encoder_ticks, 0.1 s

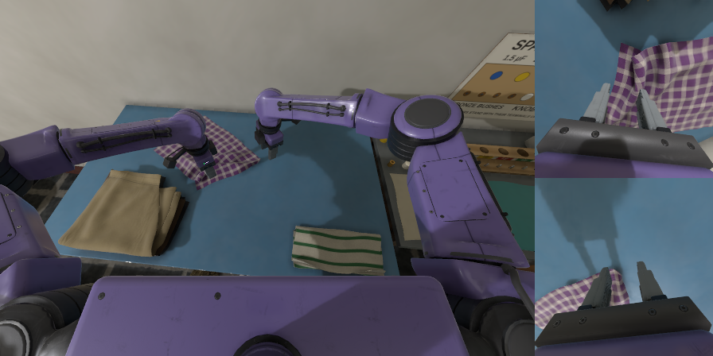R joints 99 9 65 73 -52 -81 -37, 555 -4 875, 3 2 -100, -87 -50 -4, 43. L joints 99 51 68 110 -68 -87 26, 479 203 874, 5 2 -100, 85 52 6, 45. Torso joints 738. Base. Head 0 60. Camera 117 1 1437, 50 0 -87, 0 -100 0
3173,2153,2790,2875,1460,1121,1621,43,3178,2628,2816,3302,1279,1055,2340,45,738,0,0,2048,2048,2731

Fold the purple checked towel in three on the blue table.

3153,2089,2802,2804,1460,1118,1605,43,3196,2705,2795,3348,1272,1042,2319,45,738,0,0,2048,2048,2730
